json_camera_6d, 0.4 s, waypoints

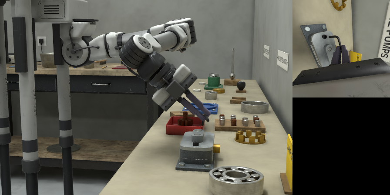R 140 40 1038, 74 67 5, 67 -73 -15, 5. Base. Camera 1167, 0 -99 -16
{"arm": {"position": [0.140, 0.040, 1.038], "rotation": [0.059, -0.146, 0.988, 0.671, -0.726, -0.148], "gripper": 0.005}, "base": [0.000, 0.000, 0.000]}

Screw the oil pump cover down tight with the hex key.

{"arm": {"position": [0.138, 0.053, 1.042], "rotation": [-0.028, -0.158, 0.987, 0.681, -0.726, -0.097], "gripper": 0.000}, "base": [0.000, 0.000, 0.000]}
